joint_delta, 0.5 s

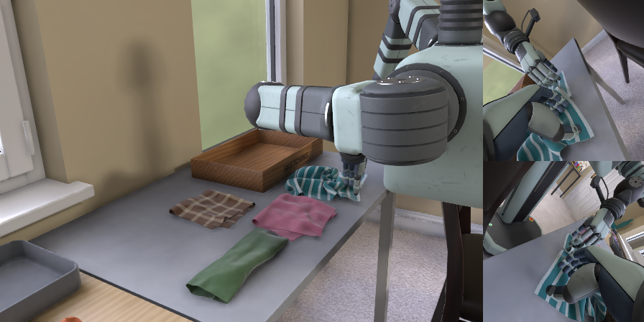R joints 133 41 -30 101 -30 -50 -131, 333 -389 771, 1 3 -100, -17 99 3, 35, tips 13 16 104, 18 63 105, 3 63 105, -10 64 102. L joints 85 -19 78 91 49 30 -56, 301 -258 770, 2 -3 -100, -40 92 -3, 35, tips 13 -15 105, 18 -63 106, 3 -63 105, -10 -64 103. Torso joints 643. Base. Camera -79 778 1223, 54 -77 -33, -82 -56 -4

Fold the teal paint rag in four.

R468509518486499512495499t500500500i500500500m500500500r500500500 L486499476490473506485499t500500500i500500500m500500500r500500500 B500500500
